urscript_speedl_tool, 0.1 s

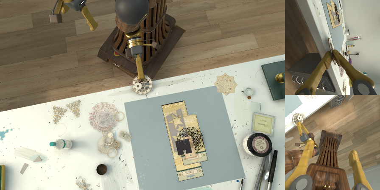R -203 634 407, 0 100 0, -84 0 55, 100. L -6 881 289, 18 31 -93, 6 -95 -30, 0. Camera 908, 0 97 23, 100 0 0

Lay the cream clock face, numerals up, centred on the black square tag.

speedl(in_tool([0.000, 0.000, 0.000, 0.00, 0.00, 0.00]), a=5) # right
rq_move(0) # right
speedl(in_tool([-0.001, 0.015, -0.001, 0.00, 0.00, 0.00]), a=5) # left
rq_move(255) # left
